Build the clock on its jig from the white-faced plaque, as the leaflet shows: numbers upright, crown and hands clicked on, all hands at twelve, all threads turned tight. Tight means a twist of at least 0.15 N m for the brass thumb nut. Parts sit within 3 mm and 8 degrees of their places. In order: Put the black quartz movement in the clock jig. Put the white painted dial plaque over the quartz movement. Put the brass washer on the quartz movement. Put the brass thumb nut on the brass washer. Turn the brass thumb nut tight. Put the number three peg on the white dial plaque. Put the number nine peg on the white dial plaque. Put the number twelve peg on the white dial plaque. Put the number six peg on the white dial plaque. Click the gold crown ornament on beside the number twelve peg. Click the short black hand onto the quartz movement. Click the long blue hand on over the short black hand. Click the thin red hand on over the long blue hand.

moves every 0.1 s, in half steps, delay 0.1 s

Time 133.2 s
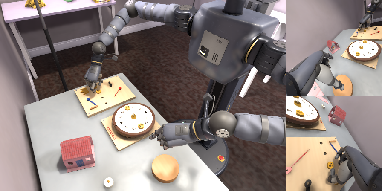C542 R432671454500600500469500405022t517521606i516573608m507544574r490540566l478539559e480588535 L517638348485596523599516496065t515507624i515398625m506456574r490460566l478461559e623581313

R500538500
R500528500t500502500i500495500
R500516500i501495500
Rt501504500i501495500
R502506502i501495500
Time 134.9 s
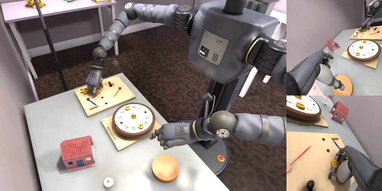C542 R432678454500600500469500405012t518527606i518565607m507544569r490540561l479540555e478591533 L517638348485596523599516496065t515507624i515398625m506456574r490460566l478461559e623581313

Rm500500497r500501497l500501498
R500502502
R500498502m500500497
R502486502m500501498r499501499l500501499
R504470496
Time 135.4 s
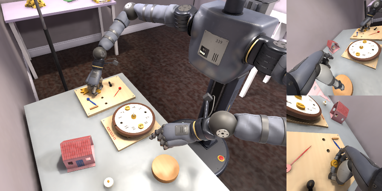C542 R432677454500600500469500405012t518528606i517565608m507544564r490541557l478541552e479591533 L517638348485596523599516496065t515507624i515398625m506456574r490460566l478461559e623582313

R516442473e500474504
R532424446i502491496r500502499
R551438418
R564468397
R567488387
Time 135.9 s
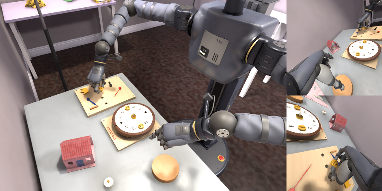C542 R441663440500600500469500405012t518528607i518565608m507545563r490543556l478542551e478585532 L517638348485596523599516496065t515507624i515398625m506456574r490460566l478461559e623582313

R567498387e460500421
R569500387500502500500
R571500387
R571500387
R564500393e480518398
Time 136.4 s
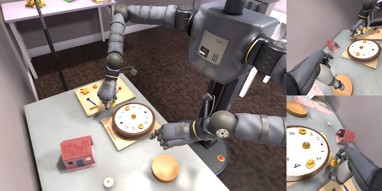C542 R458662412500600501468501405012t518528606i518565608m507545563r490543556l478542551e468587510 L517638348485596523599516496065t515507624i515398625m506456574r490460566l478461559e623582313

R553502414e489514415
R539504439e495512437
R521510467e499514464
R505514490e501512486
R500514500e500506498
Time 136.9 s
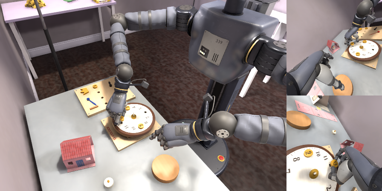C542 R470664391500600501468501405012t518528606i518565608m507545563r490543556l478542551e465591490 L517638348485596523599516496065t515507624i515398625m506456574r490460566l478461559e623582313

R500512502
Rt499506497i501490495
hold
hold
hold
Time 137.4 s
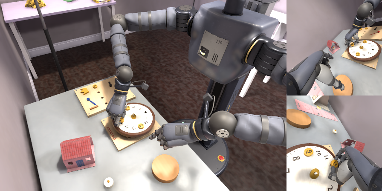C542 R470666391500600500468500405012t518528607i517565608m507545563r490543556l478542551e465592490 L517638348485596523599516496065t515507624i515398625m506456574r490460566l478461559e623582313

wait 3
R500502498t500509496i502487493
R500506496t500510496
R500508498
R500506500i503487493
R500504502
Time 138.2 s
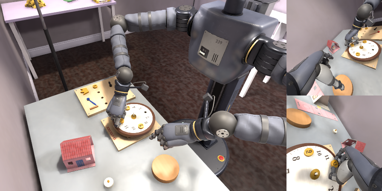C542 R470667391500600500468500405012t517528607i517564608m507545563r490543556l478542551e465593489 L517638348485596523599516496065t515507624i515398625m506456574r490460566l478461559e623582313

R500504502
R500504502
R502504504
R502506502
R500508500
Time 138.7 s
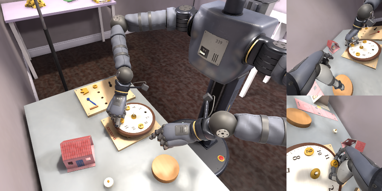C542 R470667391500600500468500405012t517528607i519565608m507545563r490543556l478542551e465593490 L517638348485596523599516496065t515507624i515398625m506456574r490460566l478461559e623582313

hold
R500506500
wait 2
R500504500500504500500
R498504500500510500500
R498506500
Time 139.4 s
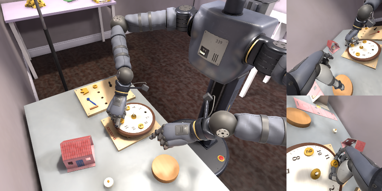C542 R470668391500600500466500406012t517528607i519565608m507545563r490543556l478542551e465593490 L517638348485596523599516496065t515507624i515398625m506456574r490460566l478461559e623582313

hold
R500506500
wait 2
R500512500t502513494i502484492
R500516500t502514493i502484491
R500520502t502514494
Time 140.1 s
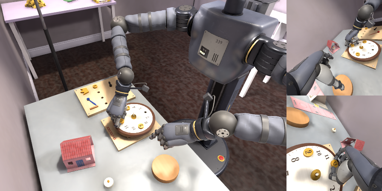C542 R470668391499600500464499407012t517528607i519565608m507545563r490543556l478542551e465594490 L517638348485596523599516496065t515507624i515398625m506456574r490460566l478461559e623582313

R502522502
R502524502
R502522502
R502520502
hold
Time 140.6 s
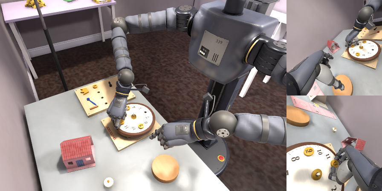C542 R470670391499600499464499407012t517528606i518565607m507545563r490543556l478542551e465596490 L517638348485596523599516496065t515507624i515398625m506456574r490460566l478461559e623582313

hold
R500512502t501507498i501491497
R500506502t500500501i500499500
R500502502t500498500i500501500
R500500500t500497500i500503500
R498496500t500496500i500503500
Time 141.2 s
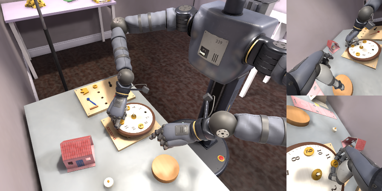C542 R470670391500600500464500407014t517527607i518565607m507545563r490543556l478542551e465595490 L517638348485596523599516496065t515507624i515398625m506456574r490460566l478461559e623582313

R498490500
R500480500t500499500i500502500m500499503r500498502l500499501
R502474502i499502500m500499507r500497504l501497503
R505482514t500501500i499501500m500498507r500498507l501498505
R508494525m500500506l500499503e500490522
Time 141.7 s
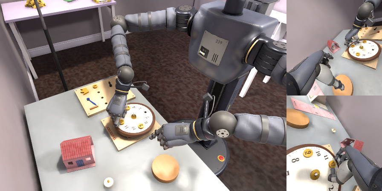C542 R470665392500600500464500407018t517524607i517569608m507544568r490541559l478539553e465593490 L517638348485596523599516496065t515507624i515398625m506456574r490460566l478461559e623582313

R508502525m500500504r500500503l500500502
R507508519m500501503r500500502l500500502
R503518510r500500502
R502524502r500500502l501500502
R500524500r500500502l501500502
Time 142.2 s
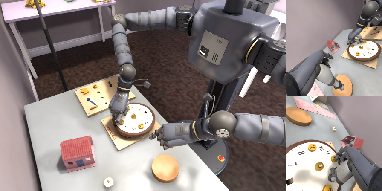C542 R472667396499600500464499407017t517524607i517569607m507544574r490541564l478539557e465593495 L517638348485596523599516496065t515507624i515398625m506456574r490460566l478461559e623581313

R502524502
R504524502i499502503l500500501
Ri499503505
R504522504i499504505
Ri499505506
R504520504
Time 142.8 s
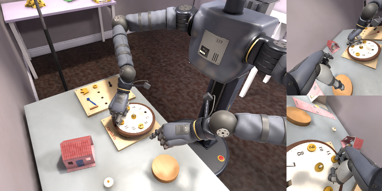C542 R472668396499600498464497407016t517525607i518567605m507544574r490541566l479539559e466595495 L517638349485596523599516496065t515507624i515398625m506456574r490460566l478461559e623581313

R504506504i498506507
R502492504t499497500i498510506
R498488506i498510505
R491490513
R473494540i500503500
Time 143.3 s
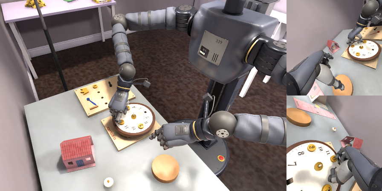C542 R472666397500600499464499407022t517522607i516575611m507544574r490541566l479539559e465593496 L517638348485596523599516496065t515507624i515398625m506456574r490460566l478461559e623582313

R452498571i501497497e509476569
R436500595500498498500i501495497e516468583
R430498605500496498500
R425498609i500498499
R425500609500498500500i500499499
